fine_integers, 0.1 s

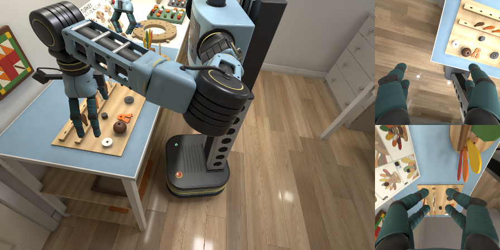R 412 -286 1000, 10 37 -92, -97 25 0, 31, tips 18 -24 131, 19 23 131, -19 23 131, -19 -23 131. L 420 343 1073, 0 0 -100, 0 -100 0, 112, tips 19 66 131, 19 -66 131, -19 -66 131, -19 66 131. Base. Camera 250 732 1468, -13 -64 -75, -99 11 8
41167,-28611,99974,-17174,22237,3451,3070,1823,-2367,13101,1857,2324,13108,-1857,2308,13102,-1857,-2309,13104,42041,34290,107302,-31409,5,20,11170,1857,6609,13105,1857,-6611,13103,-1857,-6611,13103,-1857,6612,13102,0,0,0

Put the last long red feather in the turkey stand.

45126,-22509,98140,-17639,22912,2593,3147,1819,-2361,13105,1857,2340,13091,-1857,2349,13106,-1857,-2375,13109,42044,34285,107293,-31417,2,26,11170,1857,6609,13105,1857,-6611,13103,-1857,-6611,13103,-1857,6612,13102,1,7,-1
